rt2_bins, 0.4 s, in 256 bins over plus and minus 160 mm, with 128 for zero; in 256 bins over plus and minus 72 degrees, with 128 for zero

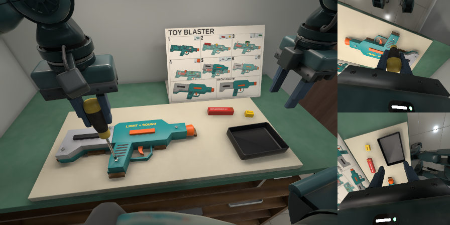R 317 -392 222, 0 -1 -100, -98 21 0, 52. L 374 33 226, 0 0 -100, 10 99 0, 29. Base. Head -19 43. Camera 108 -27 460, 69 -24 -68, -33 -95 0

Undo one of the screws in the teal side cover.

0 128 128 128 128 128 128 134 128 128 124 128 128 72 254 128 128 128 128 128
